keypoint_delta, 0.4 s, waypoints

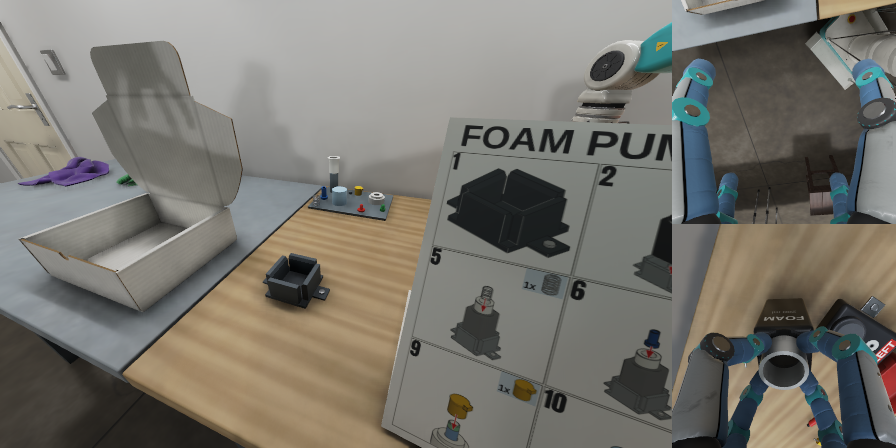R 472 177 452, -1 100 1, -58 0 -82, 33, tips 0 -23 123, 23 0 123, 0 23 123, -23 0 123. L -387 -94 97, 0 100 0, 97 0 26, 126, tips 0 73 123, 73 0 123, 0 -73 123, -73 0 123. Base. Head -15 30. Camera 285, 0 51 86, 100 0 0

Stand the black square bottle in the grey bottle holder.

R500491500491499487509499512t500511494i484500493m500484493r516500493 L500500500 B500500500 E501500
